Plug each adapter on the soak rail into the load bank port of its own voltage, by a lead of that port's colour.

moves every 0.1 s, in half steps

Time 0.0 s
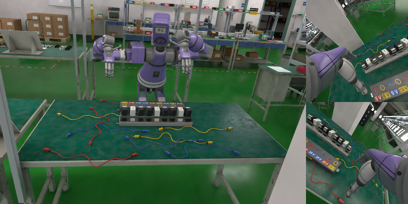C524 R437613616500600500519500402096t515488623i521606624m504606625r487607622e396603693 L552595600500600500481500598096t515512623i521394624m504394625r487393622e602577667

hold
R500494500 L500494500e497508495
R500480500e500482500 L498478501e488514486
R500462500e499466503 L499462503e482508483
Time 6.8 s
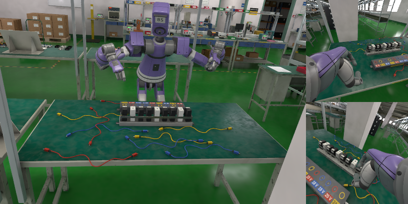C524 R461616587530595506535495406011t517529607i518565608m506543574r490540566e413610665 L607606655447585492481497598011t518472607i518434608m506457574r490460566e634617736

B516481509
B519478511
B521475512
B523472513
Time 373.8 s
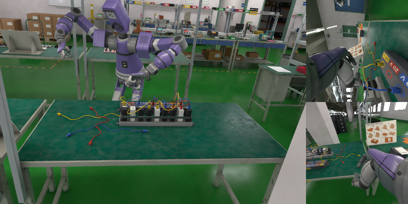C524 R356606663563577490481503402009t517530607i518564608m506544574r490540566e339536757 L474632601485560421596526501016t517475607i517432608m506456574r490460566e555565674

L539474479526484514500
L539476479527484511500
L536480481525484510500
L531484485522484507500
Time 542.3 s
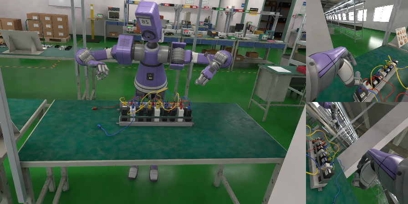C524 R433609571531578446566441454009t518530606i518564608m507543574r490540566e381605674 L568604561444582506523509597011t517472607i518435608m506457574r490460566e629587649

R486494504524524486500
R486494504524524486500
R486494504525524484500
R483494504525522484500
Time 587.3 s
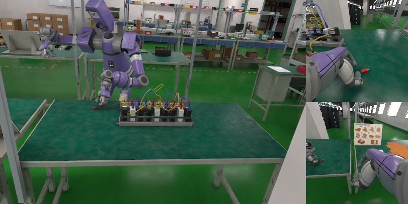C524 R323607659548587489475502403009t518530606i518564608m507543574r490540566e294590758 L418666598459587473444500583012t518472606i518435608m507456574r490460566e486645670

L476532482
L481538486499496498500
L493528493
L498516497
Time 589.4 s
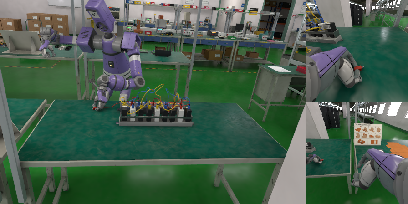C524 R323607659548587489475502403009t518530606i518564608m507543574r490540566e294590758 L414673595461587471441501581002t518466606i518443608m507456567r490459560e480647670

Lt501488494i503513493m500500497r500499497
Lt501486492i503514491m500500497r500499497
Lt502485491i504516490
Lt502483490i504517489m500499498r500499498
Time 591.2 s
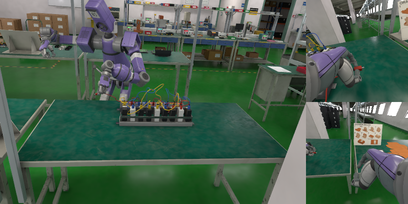C524 R323607659548587489475502403009t518530606i518564608m507543574r490540566e294590758 L420645596470592476466513593002t518466606i520443609m507454562r490457556e489635660

L523450499493528478500
L525456498492526477500
L525458498491526475500
L527460497491526475500
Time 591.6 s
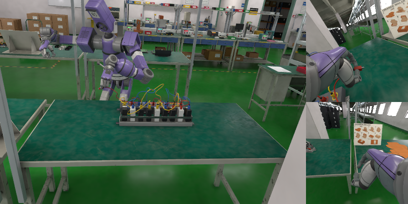C524 R323607659548587489475502403009t518530606i518564608m507543574r490540566e294590758 L426635595482595475490524597002t517466606i520443609m507454562r490457556e496627657

L527462494491524475500e533460492
L529464493490522473500e532460494
L531466492489520472500e528464496
L529468490489518472500
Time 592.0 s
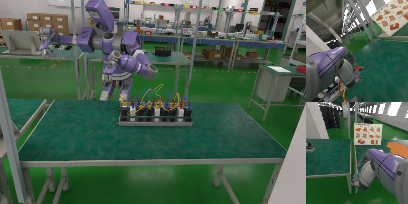C524 R323607659548587489475502403009t518530606i518564608m507543574r490540566e294590758 L433627594497595469512531594002t517466606i520443609m507454562r490457556e503619656

L530468487489518472500
L532472484489516472500
L536474481487512470500
L538474478487510466500
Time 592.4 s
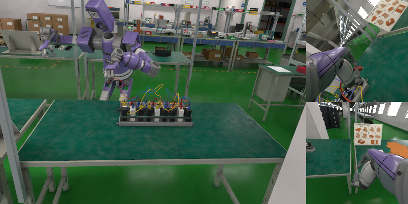C524 R323607659548587489475502403009t518530606i518564608m507543574r490540566e294590758 L441621590515590460531535589002t517466606i520443609m507454562r490457556e508612656

L536476474490508466500
L535480470490504466500
L537486466491500465500
L539488460493498464500
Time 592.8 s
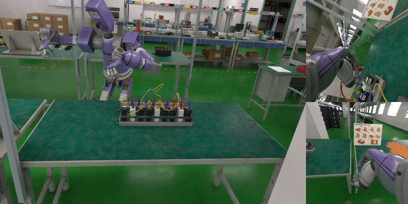C524 R323607659548587489475502403009t518530606i518564608m507543574r490540566e294590758 L450616583536580452543531585002t517466606i520443609m507454562r490457556e509608655

L538492456493494464500t502492496i501509494m500501501
L536496453497490466500i501510493
L534500449500488467500t502489495i501512492
L533508445501486466500t502491496i501510494e470488477
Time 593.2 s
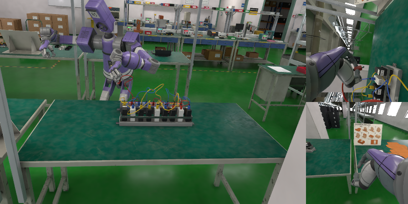C524 R323607659548587489475502403009t518530606i518564608m507543574r490540566e294590758 L459614573559566454544521587002t518466606i521443608m507455563r490457556e505606651

L534516442504484469500t501489495i500511493
L531524439506482470500t502487493i499513491
L528534436509482473500t502485492i502514490
L524548439508482476500t502483490i504516489
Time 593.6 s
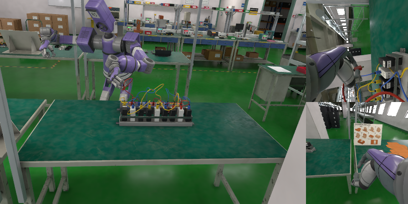C524 R323607659548587489475502403009t518530606i518564608m507543574r490540566e294590758 L467619559578552466536507593002t519466607i519444608m507455563r490457556e495605645

L520560446508484480500t502481489i504517488
L511562462506490487500
L506560477504496492500i504517488
L503544491
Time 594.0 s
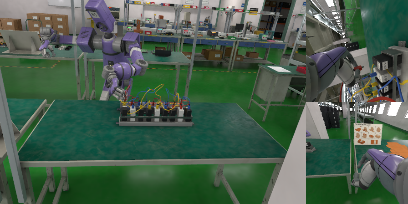C524 R323607659548587489475502403009t518530606i518564608m507543574r490540566e294590758 L471631551586544476527498596002t519466607i518444608m507455563r490457556e484608642

L501528497500500500500t501483490i503516489
L499514498t501488493i503512492m500499499r500499499
Lt500492496i501508495
hold
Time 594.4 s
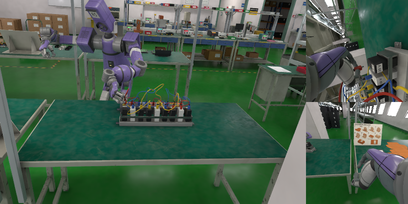C524 R323607659548587489475502403009t518530606i518564608m507543574r490540566e294590758 L471635550587544476527498596003t519466607i518444608m507454562r490456555e483609643

hold
Lr500501501
hold
hold
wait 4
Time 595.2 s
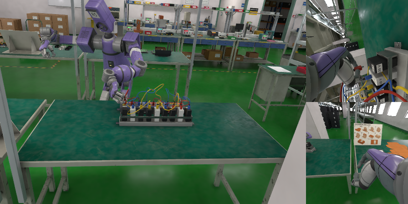C524 R323607659548587489475502403009t518530606i518564608m507543574r490540566e294590758 L471635550586544476527498596003t519466607i518443608m507454562r490457556e483609643

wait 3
L498510501503500501500
L497520502507500503500
L497522502
L498514501
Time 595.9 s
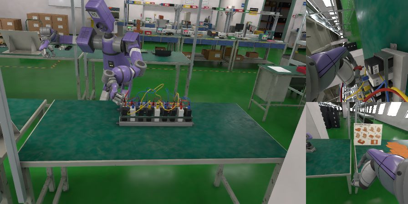C524 R323607659548587489475502403009t518530606i518564608m507543574r490540566e294590758 L470638551586546477527496596003t519466607i518443608m507454562r490457556e482610643

L500510500
L500506500
L500504500e502494499
L500504500
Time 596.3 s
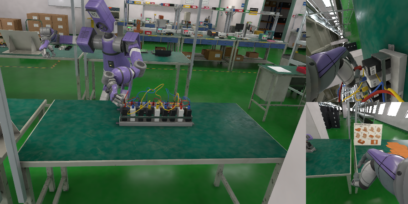C524 R323607659548587489475502403009t518530606i518564608m507543574r490540566e294590758 L470640551586546477528496596003t519466607i518443608m507454562r490457556e482610643

L503504501
L501506502
L501506502
L500508500t499490494i502510494m500501501
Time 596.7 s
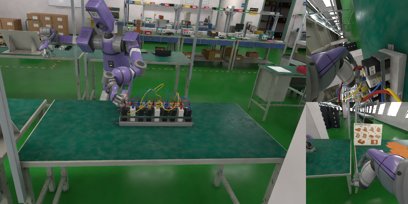C524 R323607659548587489475502403009t518530606i518564608m507543574r490540566e294590758 L470640551586546477527496596003t519466606i518443608m507454562r490457556e482610643

L500508500t500488493i503512492
L501508502t501486492i503514491
Lt502484491i504516490
Lt502482490i504517489
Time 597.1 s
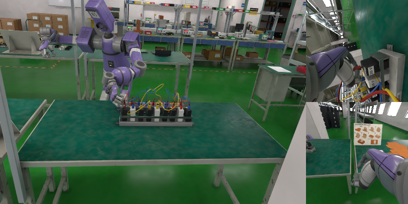C524 R323607659548587489475502403009t518530606i518564608m507543574r490540566e294590758 L470641551586546477528496596002t518466606i518443608m507455563r490457556e483611643

Lt502482489i504518488
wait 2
L501506502
L501508502
L503510501
L501512502
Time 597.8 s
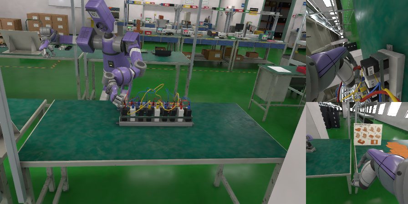C524 R323607659548587489475502403009t518530606i518564608m507543574r490540566e294590758 L470641551586546477528496596002t518466606i518443608m507455563r490457556e483611643

L501514502
L501516502
L501518502
L501516502
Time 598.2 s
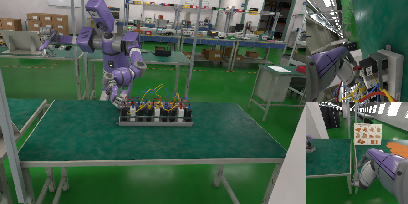C524 R323607659548587489475502403009t518530606i518564608m507543574r490540566e294590758 L470643551586546477527497596002t518466606i518443608m507455563r490457556e482611643

L502514503
L502516503
L501518504
L501520504
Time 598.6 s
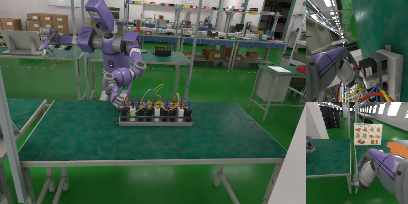C524 R323607659548587489475501403009t518530606i518564608m507543574r490540566e294590758 L470643551586546477527497596002t517465606i518443608m507455563r490457556e482612643

hold
L502518506
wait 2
L502510503t504487492i503515490
L501504502500500500500t503491495i502512493m500500499
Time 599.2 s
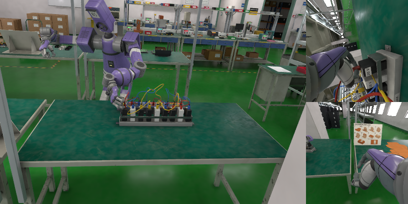C524 R323607659548587489475502403009t518530606i518564608m507543574r490540566e294590758 L470643551586546477528497596002t516465606i519442608m507455563r490457556e482612643

L501500502t503493497i502509495
L500496500t503495498i502507496
Lt502497498i501506496
L498498501t501498499i500504498m500500501
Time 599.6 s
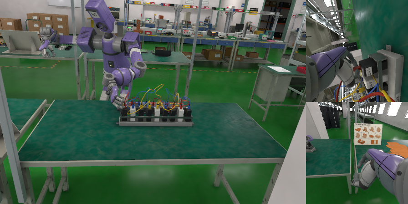C524 R323607659548587489475502403009t518530606i518564608m507543574r490540566e294590758 L470643551586546477527497596002t518466606i519443608m507455562r490457556e482612643

Lt501499499i500503498m500500503r500500501
Lm500501504r500501503
hold
Lm500500503r500501503
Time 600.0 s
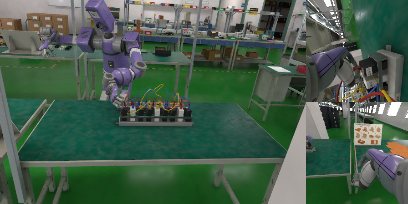C524 R323606659548587489475502403009t518530606i518564608m507543574r490540566e294590758 L470643551586546477527497596002t518466606i518442608m507456566r490458559e482612643

hold
Lm500500502r500501502
Lt500499500i501502499
Lt500499500i500501500m500500499r500500499
Lt500501500i500499500
Lt500501500m500500499
Lt500502500i500498499
Lt500503500i499498500
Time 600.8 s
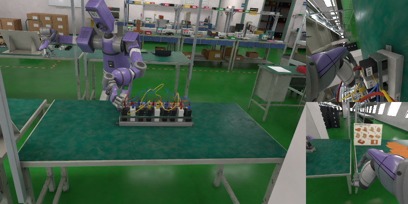C524 R323607659548587489475502403009t518530606i518564608m507543574r490540566e294590758 L470643551586546477528497596004t518468607i518441608m507456567r490459559e482612643

Lt500504500i499496500
Lt500502500i500496500m500500503r500500502
Lm500500505r500501504
Lt499499500m499500505r500501505
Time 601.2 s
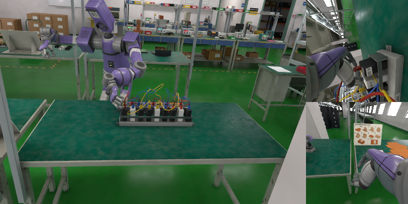C524 R323607659548587489475502403009t518530606i518564608m507543574r490540566e294590758 L470643551586546477528497596010t518471607i518436608m507456569r490459561e482612643

Lm499500504r500501504
Lr500500503
L498498501m500500502
L489492505
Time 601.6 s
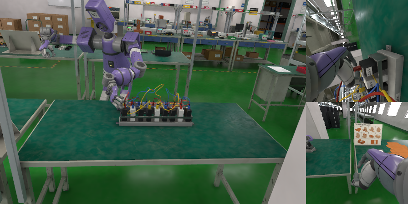C524 R323607659548587489475502403009t518530606i518564608m507543574r490540566e294590758 L470643551586546477528497596009t518470606i518436608m506456573r490460566e482612643

L478484507
L467476508
L465474509
L473480506
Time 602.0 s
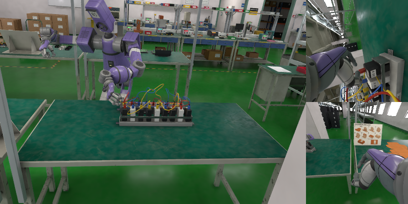C524 R323607659548587489475502403009t518530606i518564608m507543574r490540566e294590758 L464638553586546477528497596009t518470606i518436608m506456574r490460566e480610642

L483488504
L492494503
hold
hold
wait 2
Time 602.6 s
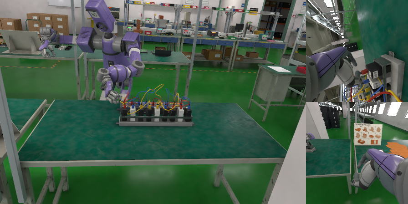C524 R323607659548587489475502403009t518530606i518564608m507543574r490540566e294590758 L462636554586546477528497596009t518470606i518436608m506456574r490460566e479610642

L491484504
L479466509500502500500
L468446514497504499500
L464432521496506501500e502474492
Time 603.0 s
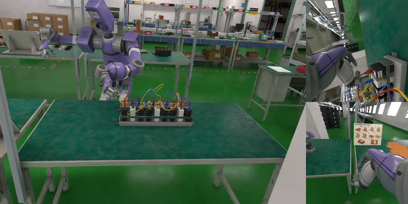C524 R323607659548587489475502403009t518530606i518564608m507543574r490540566e294590758 L457629555585546475529498596009t518470606i518436608m506456574r490460566e478608641

L475420538496508501500e524470496
L494416552496510501500
L526428565494514502500
L553442573491516501500
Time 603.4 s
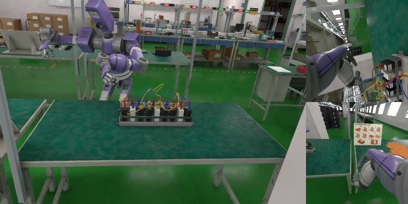C524 R323607659548587489475502403009t518530606i518564608m507543574r490540566e294590758 L456612566582545465538503593009t518470606i518436608m506456574r490460566e488603642

L574460573491514501500
L584472574493514500500
L589482570493514500500e619476580
L593486566494514502500
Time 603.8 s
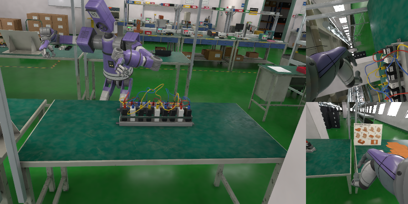C524 R323607659548587489475502403009t518530606i518564608m507543574r490540566e294590758 L473605581577542452549509587009t518470606i518436608m506456574r490460566e513600656

L596490562494512502500
L599494559494512502500t500503500i499498500
L599496557494512502500t499508500i498492499
L600496554493512500500t498511501i498487499
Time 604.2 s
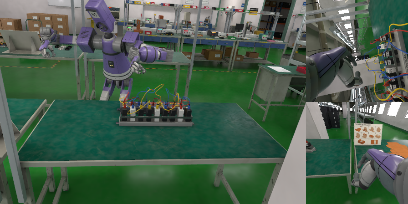C524 R323607659548587489475502403009t518530606i518564608m507543574r490540566e294590758 L494603594571540443557514581014t517473606i517433608m506456574r490460566e535588683

L598500548493514500500t498510502
L601504544494514502500t498507500e518416644
L600506542494512502500
L596506537494512502500t501501499
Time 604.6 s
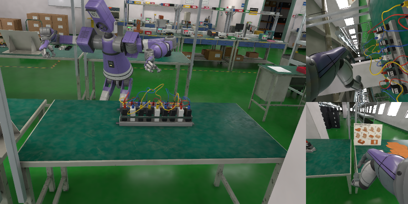C524 R323607659548587489475502403009t518530606i518564608m507543574r490540566e294590758 L515603604565537434565519574029t515484607i516423607m506456574r490460566e540570714

L580508531496512501500
L563506523498508501500t501500500
L545504514498504501500
L526504507498504501500
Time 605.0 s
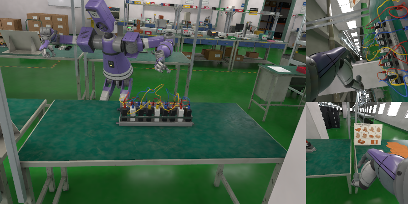C524 R323607659548587489475502403009t518530606i518564608m507543574r490540566e294590758 L529605609560536429569521569030t516484607i516423607m506456574r490460566e539569728

L512502504
L504500502
hold
hold
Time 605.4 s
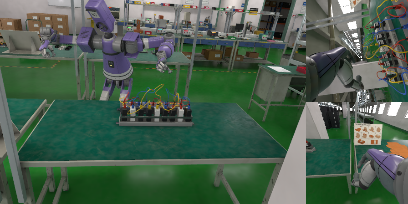C524 R323607659548587489475502403009t518530606i518564608m507543574r490540566e294590758 L531605610559536428570521568030t516484607i516423607m506456574r490460566e538570730

hold
hold
hold
hold
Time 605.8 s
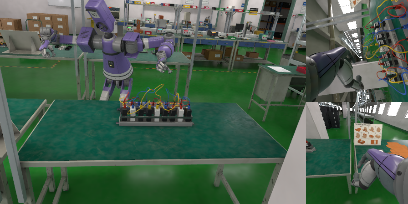C524 R323607659548587489475502403009t518530606i518564608m507543574r490540566e294590758 L531605610559536428570521568030t516484607i516423607m506456574r490460566e539570730

hold
hold
hold
hold
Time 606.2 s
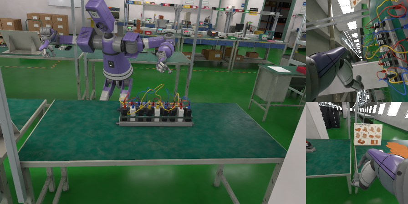C524 R323607659548587489475502403009t518530606i518564608m507543574r490540566e294590758 L531605610559536428570521568030t516484607i516423607m506456574r490460566e539570730

done
